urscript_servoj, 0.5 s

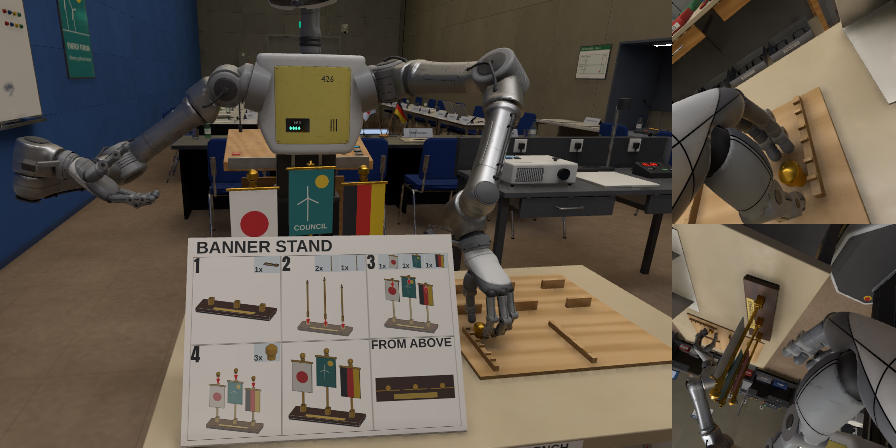R joints -10 53 20 88 -53 100 -77, 407 -428 293, 23 91 33, -10 36 -93, 104, tips 9 -10 133, 25 112 135, 7 113 135, -11 113 131. L joints 87 45 -123 78 -128 33 -81, 709 272 38, 1 0 -100, -98 -21 0, 42, tips 14 -22 134, 25 -79 136, 6 -80 135, -11 -80 131. Torso joints 788. Base. Camera 1476 -156 509, -94 16 -31, 16 99 2
servoj([-0.1723, 0.9203, 0.3538, 1.5393, -0.9272, 1.7535, -1.3365]) # right
rq_move(0) # right
set_thumb([0.009, -0.010, 0.133]) # right
set_index([0.025, 0.112, 0.135]) # right
set_middle([0.007, 0.113, 0.135]) # right
set_ring([-0.011, 0.113, 0.131]) # right
servoj([1.5258, 0.7893, -2.1470, 1.3565, -2.2298, 0.5699, -1.4119]) # left
rq_move(152) # left
set_thumb([0.014, -0.022, 0.134]) # left
set_index([0.025, -0.079, 0.136]) # left
set_middle([0.006, -0.080, 0.135]) # left
set_ring([-0.011, -0.080, 0.131]) # left
set_torso([0.788])
set_base([0.000, 0.000, 0.0000])

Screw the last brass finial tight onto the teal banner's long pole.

servoj([1.5165, 0.7846, -2.1434, 1.3493, -2.2409, 0.5697, -1.4046]) # left
rq_move(172) # left
set_thumb([0.015, -0.026, 0.134]) # left
set_index([0.025, -0.074, 0.136]) # left
set_middle([0.006, -0.076, 0.135]) # left
set_ring([-0.011, -0.076, 0.131]) # left
